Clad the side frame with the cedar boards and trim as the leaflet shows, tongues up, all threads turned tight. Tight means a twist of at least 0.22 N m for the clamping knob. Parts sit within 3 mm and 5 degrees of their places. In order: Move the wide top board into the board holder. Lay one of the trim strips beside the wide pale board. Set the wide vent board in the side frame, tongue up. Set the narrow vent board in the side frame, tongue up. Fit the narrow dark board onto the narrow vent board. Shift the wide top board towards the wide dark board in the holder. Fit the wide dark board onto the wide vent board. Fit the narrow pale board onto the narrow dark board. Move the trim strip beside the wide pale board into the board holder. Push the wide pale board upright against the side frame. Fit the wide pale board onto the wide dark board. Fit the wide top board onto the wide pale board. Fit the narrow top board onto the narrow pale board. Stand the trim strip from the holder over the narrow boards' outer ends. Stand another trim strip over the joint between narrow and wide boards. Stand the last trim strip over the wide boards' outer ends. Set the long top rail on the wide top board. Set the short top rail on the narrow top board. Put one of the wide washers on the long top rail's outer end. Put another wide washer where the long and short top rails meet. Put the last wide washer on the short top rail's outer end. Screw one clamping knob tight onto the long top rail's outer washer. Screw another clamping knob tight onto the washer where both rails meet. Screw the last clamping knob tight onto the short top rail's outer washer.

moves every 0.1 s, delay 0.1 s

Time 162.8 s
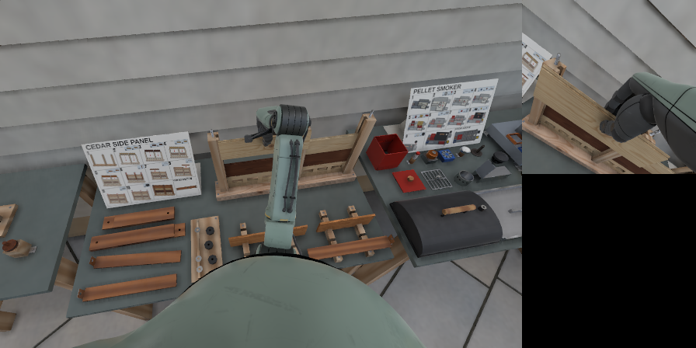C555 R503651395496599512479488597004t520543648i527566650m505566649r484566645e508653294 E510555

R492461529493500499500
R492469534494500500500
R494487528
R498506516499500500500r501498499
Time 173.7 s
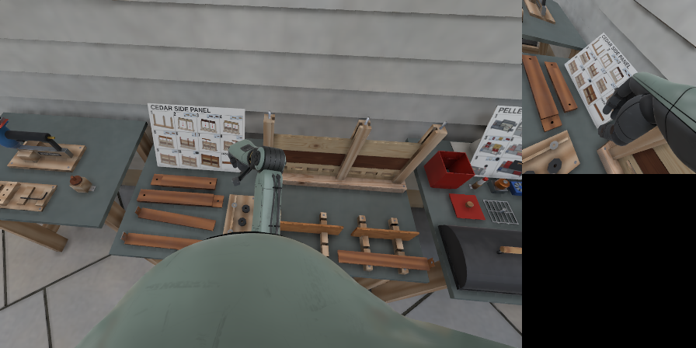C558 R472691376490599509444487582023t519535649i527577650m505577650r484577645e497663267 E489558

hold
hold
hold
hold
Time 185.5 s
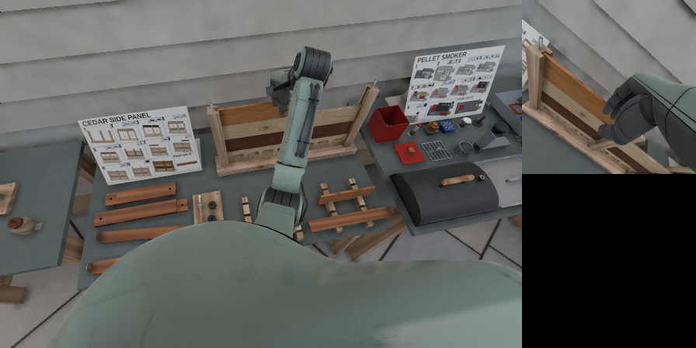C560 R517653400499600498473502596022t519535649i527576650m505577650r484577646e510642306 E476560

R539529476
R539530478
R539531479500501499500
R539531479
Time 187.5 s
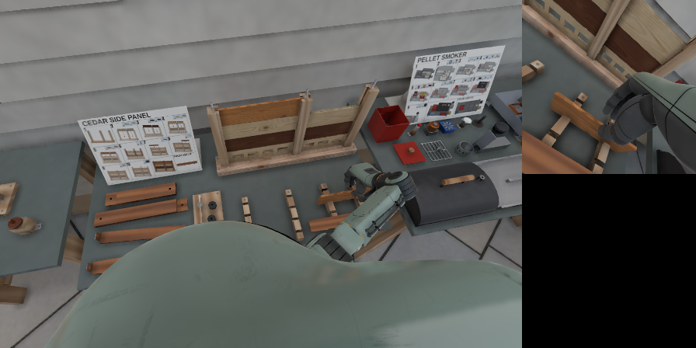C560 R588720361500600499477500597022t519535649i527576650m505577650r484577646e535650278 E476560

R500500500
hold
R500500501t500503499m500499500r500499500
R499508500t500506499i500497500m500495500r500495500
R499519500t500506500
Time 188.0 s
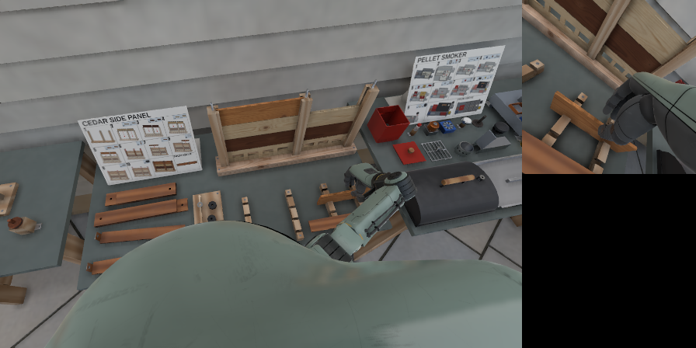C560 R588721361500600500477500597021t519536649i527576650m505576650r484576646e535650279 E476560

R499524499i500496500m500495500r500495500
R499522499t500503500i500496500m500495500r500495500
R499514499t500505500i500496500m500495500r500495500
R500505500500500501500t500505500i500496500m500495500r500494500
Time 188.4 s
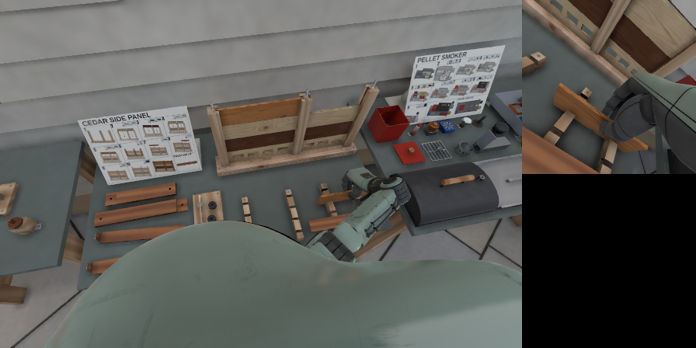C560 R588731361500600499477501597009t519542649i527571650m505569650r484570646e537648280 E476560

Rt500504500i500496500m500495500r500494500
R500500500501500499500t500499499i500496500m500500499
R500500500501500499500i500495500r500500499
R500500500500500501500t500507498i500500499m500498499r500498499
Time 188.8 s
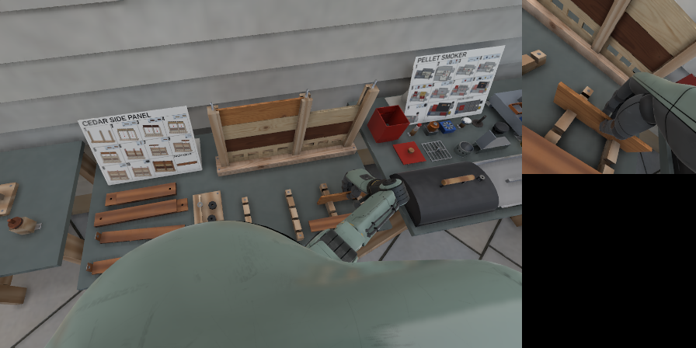C560 R588731361500600500477500597006t519542649i527567650m505567650r484564646e537648280 E476560

Rt501512498i500499499m500496500r500499499
Rt501515496i500497498m501495499
Rt501513496i500495498r500498499
hold
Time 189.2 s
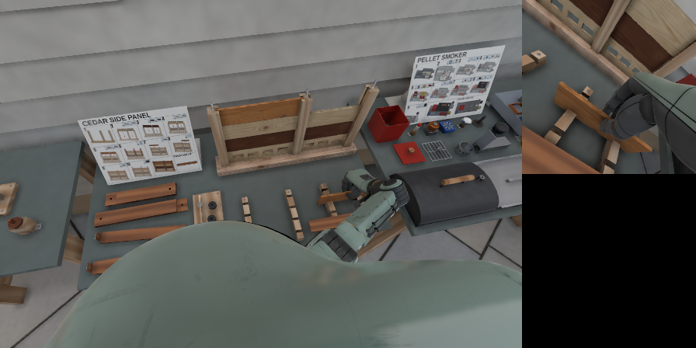C560 R588731361499600500477500597003t520545649i527568650m505566650r484565646e538648280 E476560

R499499500t501511497m500495498
R499489500
R500477500
R499463505
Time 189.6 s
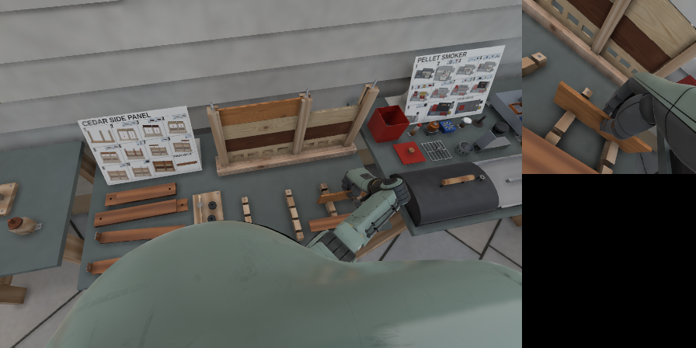C560 R588728361499600500477500597003t520544649i527568649m505566650r484565646e537648280 E476560

R497453510
R495451518
R494453524
R492455528499499500500
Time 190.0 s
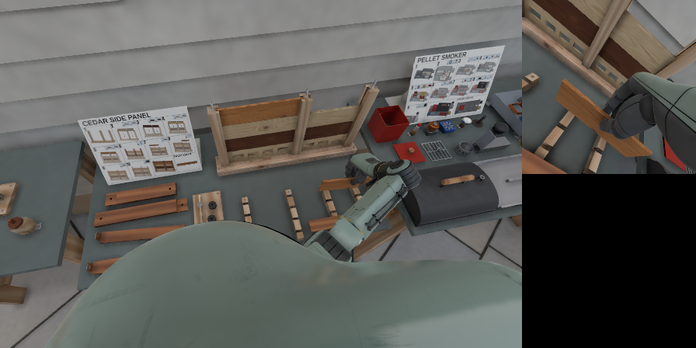C560 R586708367499600500477500597003t520545649i527568650m505566650r484564645e535649280 E476560

R492455529
R492455529500499501500
R492456529
R492456530
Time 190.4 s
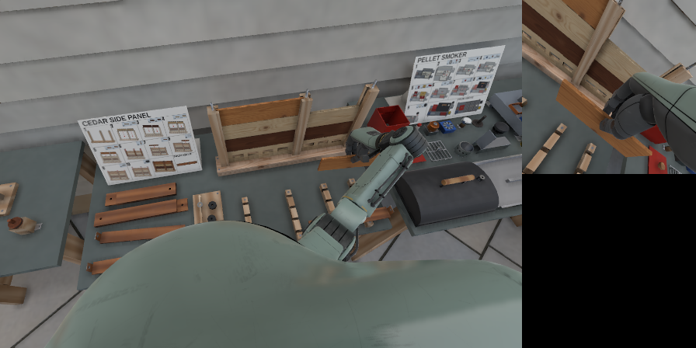C560 R582686381499600499476500597003t520545649i527568650m505566650r484564645e538642291 E476560

R491456530500499500500t499511496m500495497
R492456530
R492456530
R492456529501499500500
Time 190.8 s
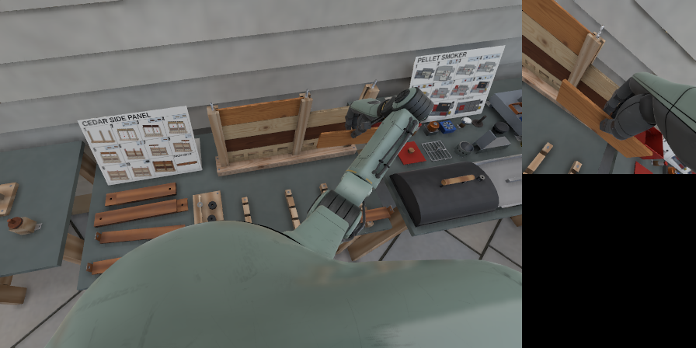C560 R579667394499600499475501597003t520545649i527568650m505565650r484563645e540633302 E476560

R491456529
R491456530
R492456530
R491457531500499500500
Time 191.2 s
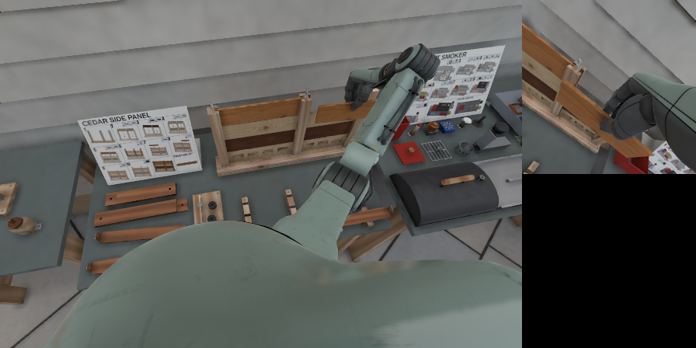C560 R575647408499600500474500597003t520545649i527568650m505565650r484563645e542620314 E476560

R491458532
R491462533
R492469534501500500500
R494487526
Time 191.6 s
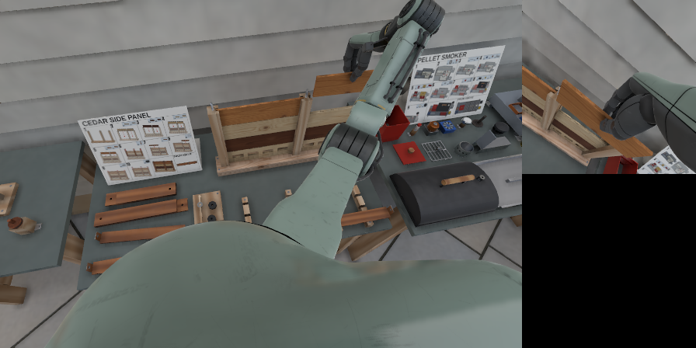C560 R572633420499600499473500596003t520545649i527568650m505565650r484563645e543606323 E476560

R497507513
R499513504
R500506501
hold
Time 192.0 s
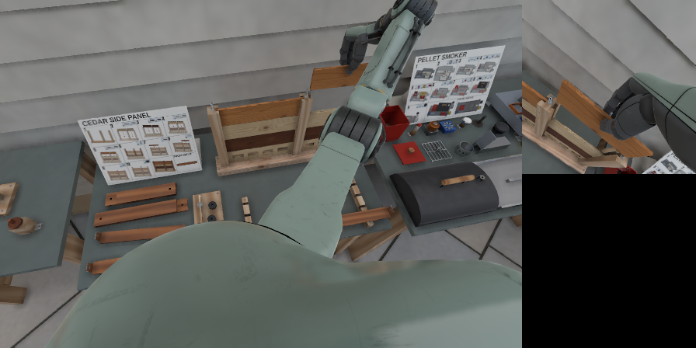C560 R571634426499600500473500596003t520545649i527568650m505565650r484563645e542599327 E476560

hold
hold
Rt499510497m501494497
hold
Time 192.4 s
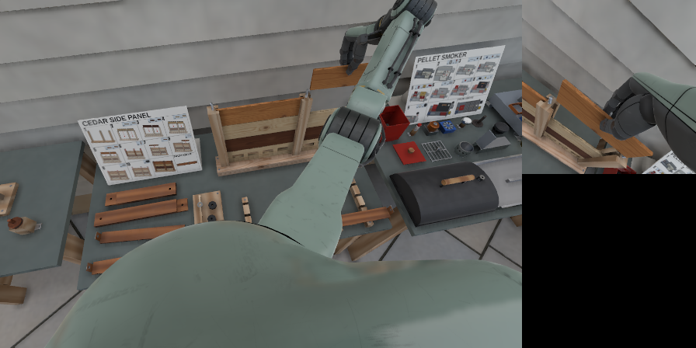C560 R571634426499600500473500596003t520545649i527568650m505565650r484563645e542599327 E476560

R500502500500499500500
R500504500499498499500
R499505500499497498500
R499505501499497498500
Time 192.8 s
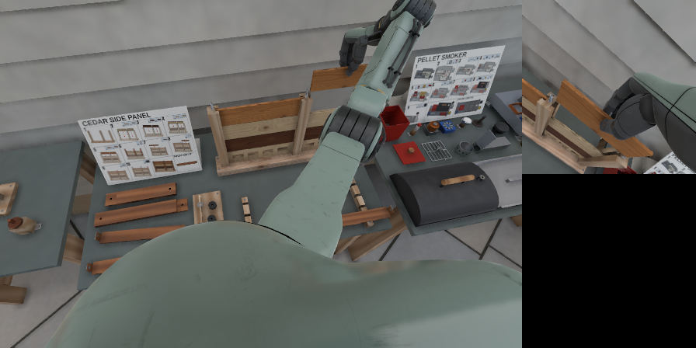C560 R571635426500600499470501596003t520544649i527568650m505565650r484563645e542598327 E476560

R499506500499498498500
R499506500
R499510499
R499510499
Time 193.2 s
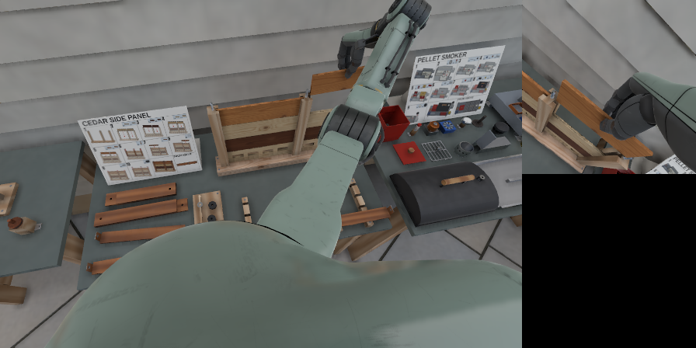C560 R570638426502600498469502595003t520544649i527568650m505565650r484563645e542598327 E476560

R498506500
R497502500
R499502500500500502500
R502504500500500503500
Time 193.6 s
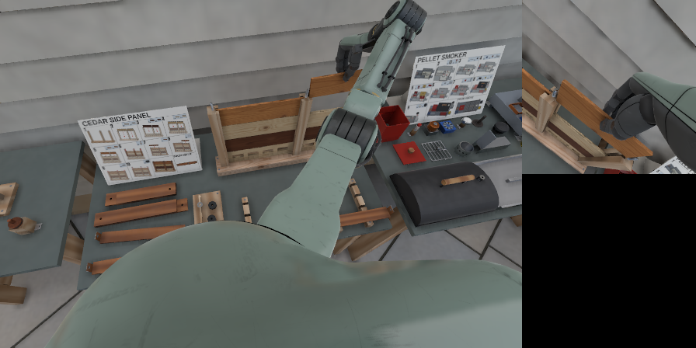C560 R570641426502600498469502595003t520544649i527568650m505565650r484563645e541600327 E476560

R503505500499500503500
R502507500
R501511500
R500512500
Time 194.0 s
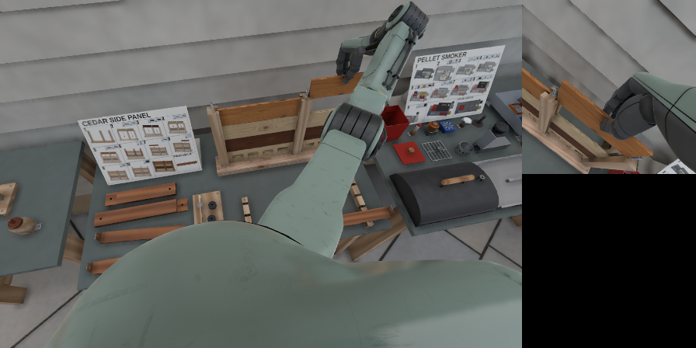C560 R571644426498600497469502595003t520544649i527568650m505565650r484563645e543597327 E476560

R499507500
hold
hold
hold
hold
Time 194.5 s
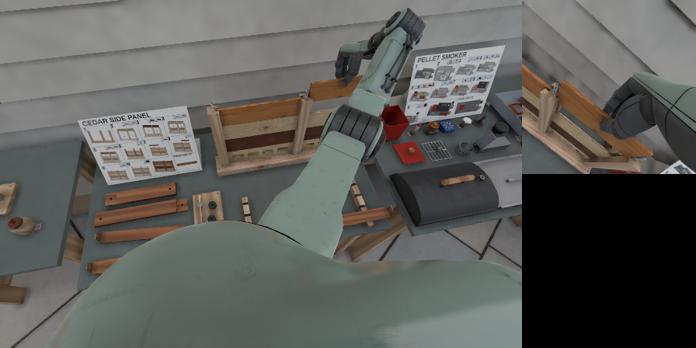C560 R570646426498600497469502595003t520544649i527568650m505565650r484563645e543598327 E476560

hold
R499499500
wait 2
R500509500
R500518500500500501500
R500525499
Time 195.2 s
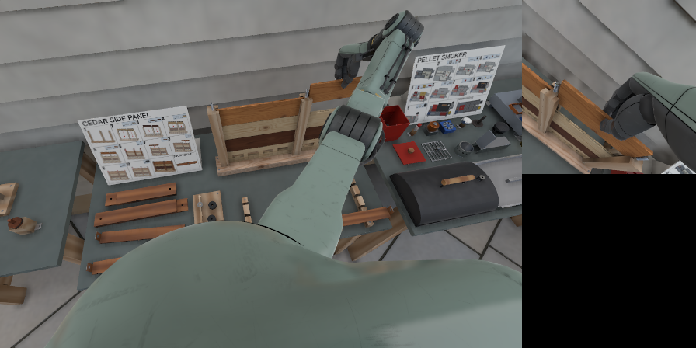C560 R570649426498600497469502595003t520544649i527568650m505565650r484563645e543598327 E476560

R501527500
R500522500
R500513500
R500510500
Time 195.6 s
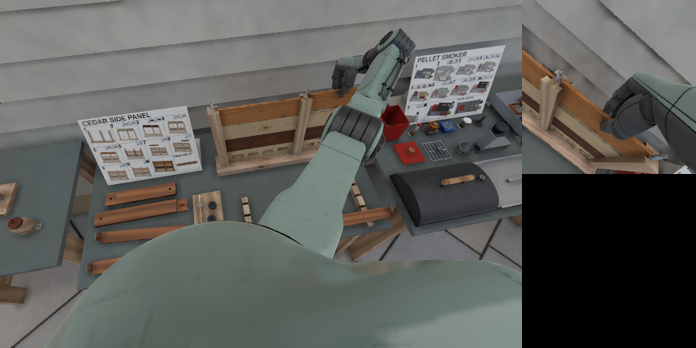C560 R571659426497600497468502595003t520544649i527568649m505565649r484563645e543598327 E476560

R500509500
hold
hold
Rt499508498i500496499m500496498
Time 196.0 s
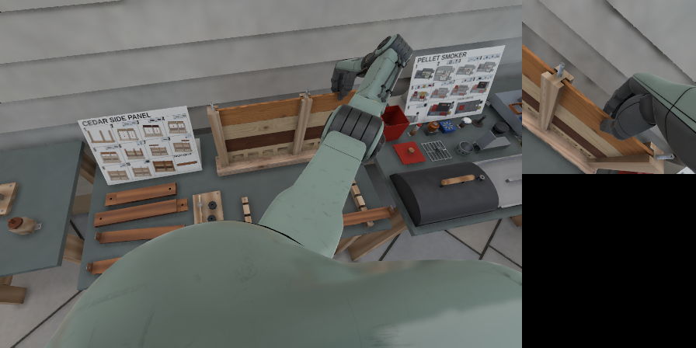C560 R571662426497600497468502595003t520544649i527568649m505565649r484563645e543598327 E476560

R500501500500500501500t499503499i500499499m500498499
Rt500499500i500501500m500501500r500501500
hold
Rt500499500i500501500m500501500r500502500
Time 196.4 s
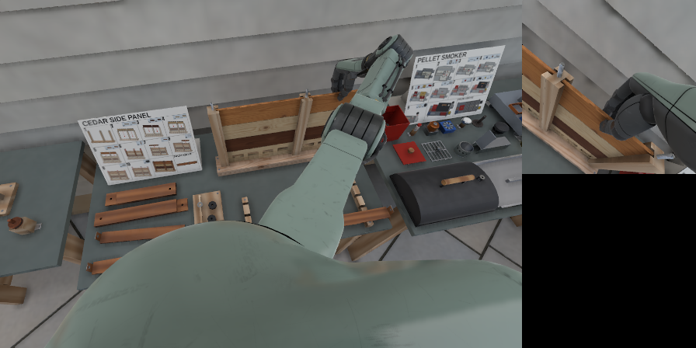C560 R571662426496600497468501595006t520542649i527569649m505566649r484564645e543597327 E476560

Ri500501500m500501500r500502500
Rt500497500i500503500m500503500r500503500
Rt500494499i500507500m500508500r500509500
Rt500494499i500507500m500509500r500510500
R499499500t500496500r500509501
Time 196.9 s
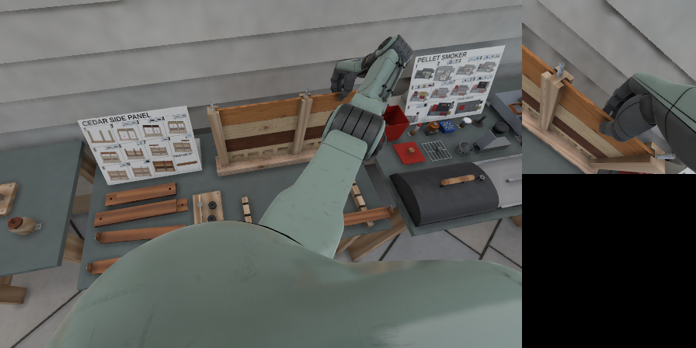C560 R571662426496600497468501595012t520540649i527573649m505570649r484568645e543597327 E476560

R499492500i500501500
R500485500
R500481500
R500483499
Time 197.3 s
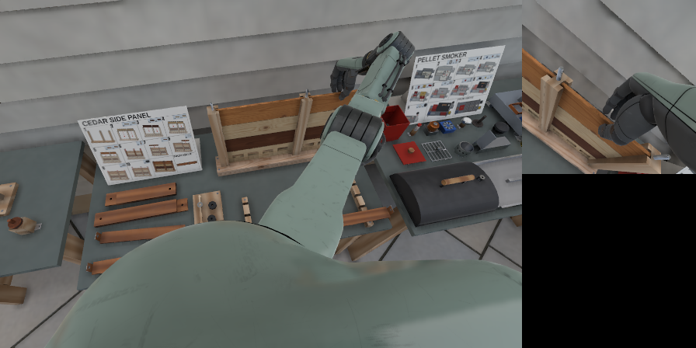C560 R570659426496600497468501595022t519535649i527577649m505576649r484577646e543598327 E476560

R500489499i500500501
R500496500
hold
hold
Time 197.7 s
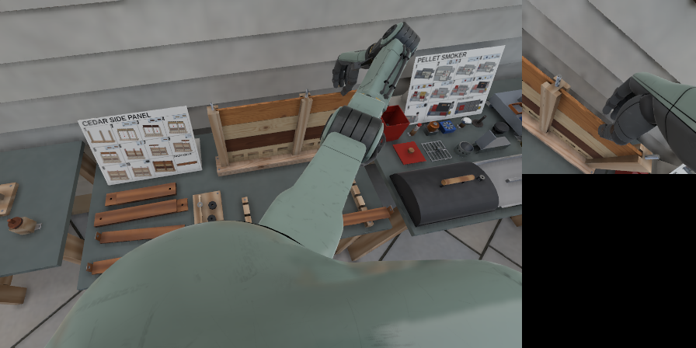C560 R571654426496600497469501595022t519535649i527577650m505576649r484577646e543598327 E476560

hold
Rt500497501i500505501m500498499
Rt500484503i498519503m501486487r500493496
Rt500469502i495532502m502476465r502473473
Rt501464499i494540497m503480450r502472453
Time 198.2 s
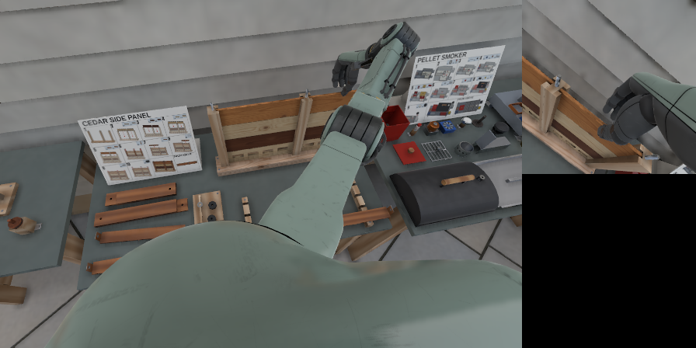C560 R571654426496600497468501595028t519530650i527584652m505571646r484575645e543598327 E476560

Rt500467496i494529495m502492458r502483446
Rr501497463
Rm500501492r501500485
Rm500500497r500501494
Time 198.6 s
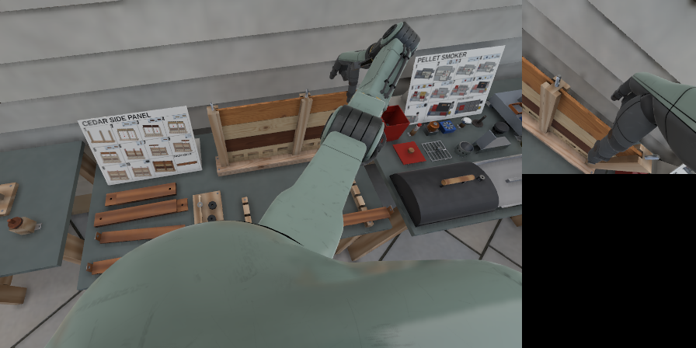C560 R571654426496600497468501595079t520490648i520624649m508552593r486548586e543598327 E476560

hold
hold
hold
R501496492t500508501i500496501
R503493483501501500500t500512501i500493501
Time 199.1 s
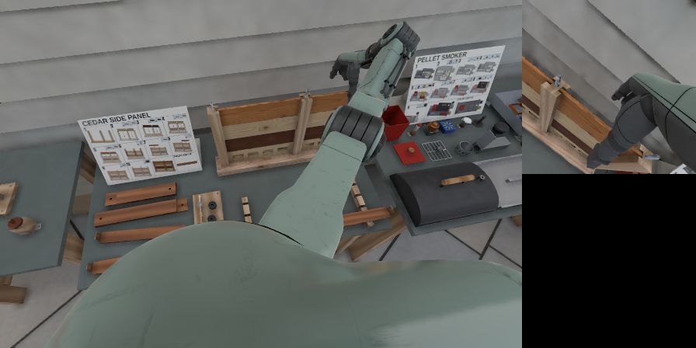C560 R571653425496600497468501595079t519489648i520623649m508552590r486549580e543600326 E476560

R505493478502501500500t500513501i500491501
R506494473502501501500t500511500i500493499
R507495468502501501500t500511500i500497498
R507497465502501501500t500510499
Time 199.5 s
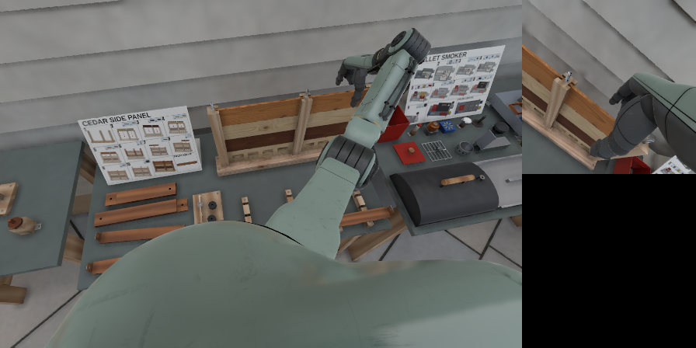C560 R573650416496600501470498595059t519503649i520610652m508552590r486549580e543612319 E476560

R508507461501502501500t500510493i500497499
R509520456500502500500t502511485i500493500
R510531456500502500500t502508485i500490495
R509536459i500489489
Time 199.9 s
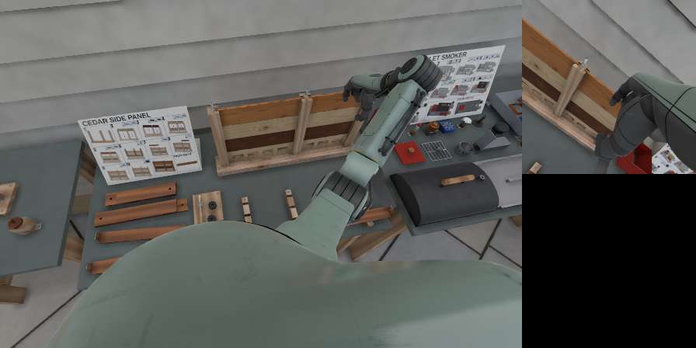C560 R576655398497600504473496596041t521518638i520604650m508552590r486549580e542627307 E476560

R508539462499501500500t500501497i500494492
R508540464499502499500i501496492
R508540464t498500500i501497493
R507540463499502500500t500500499
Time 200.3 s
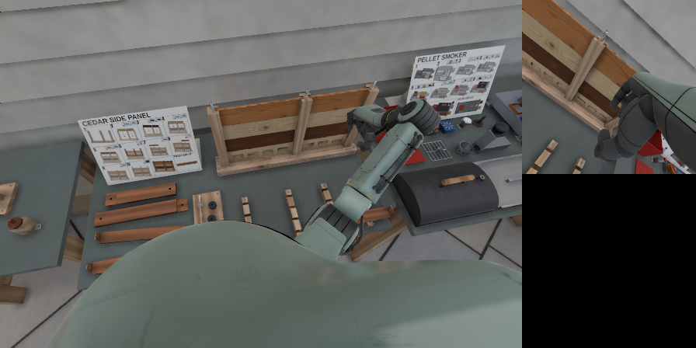C560 R580675380497600503475496597033t521520632i521593637m508552590r486549580e537643290 E476560

R508540464
R508541464499501499500t501500500i500500499
R508540465499502499500
R507540465499502499500
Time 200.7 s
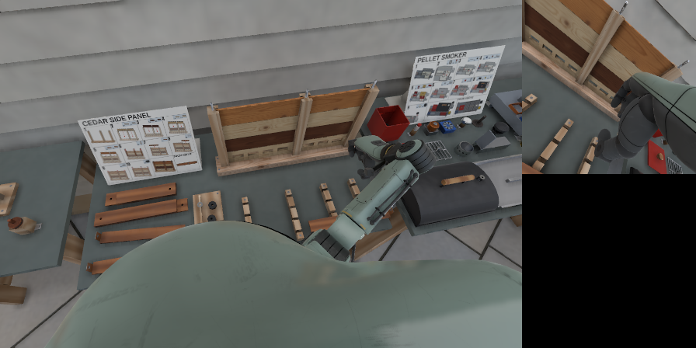C560 R584693364498600503478497597032t521521632i521592634m508552590r486549580e533651278 E476560

R507540465
R507541465499502499500
R508541466
R507541466500502499500
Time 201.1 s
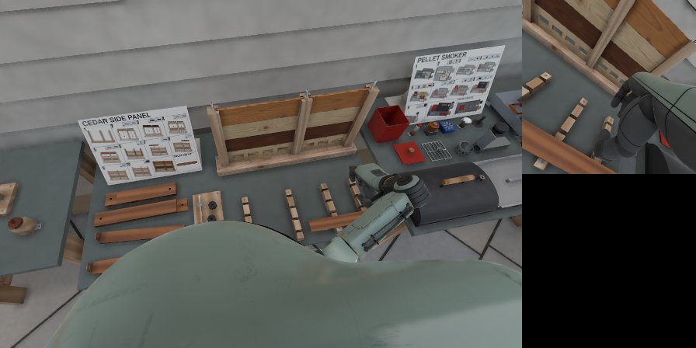C560 R586709350499600502480498598032t521521632i521592633m508552590r486549580e529655271 E476560

R506543470
R505545475499501499500
R503539485
R501529494
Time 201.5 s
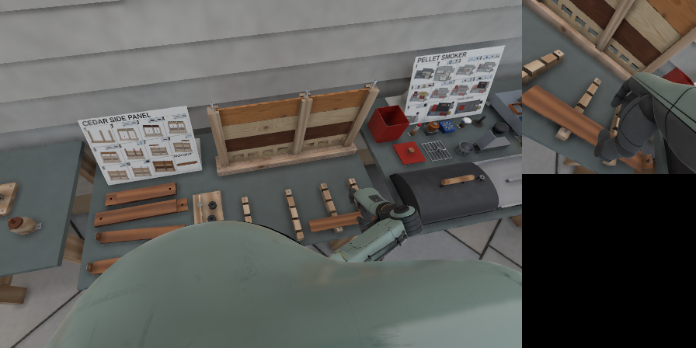C560 R589728338499600502482498598032t521521632i521592633m508552590r486549580e527657265 E476560

R501515499
R500505500
hold
hold
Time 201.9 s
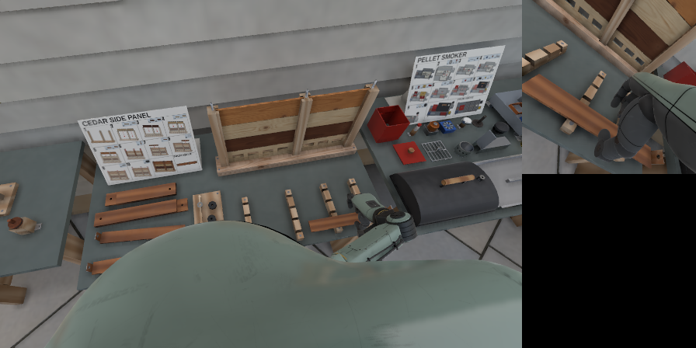C560 R589734337500600501482499598032t521521632i521592633m508552590r486549580e528657265 E476560

R500510500
R500521500
R500524500
R500520500
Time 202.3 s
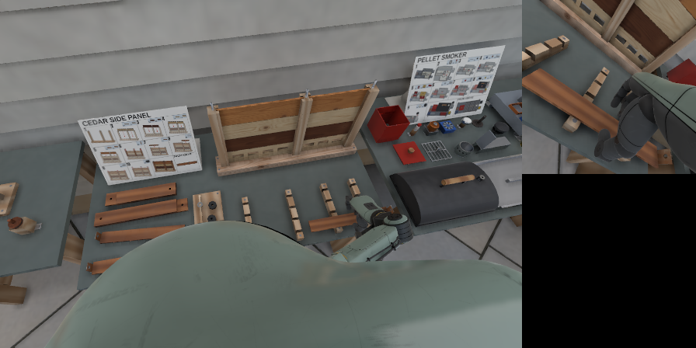C560 R589741337499600501482499598032t521521632i521592633m508552590r486549580e531656266 E476560

R500512499
hold
hold
hold
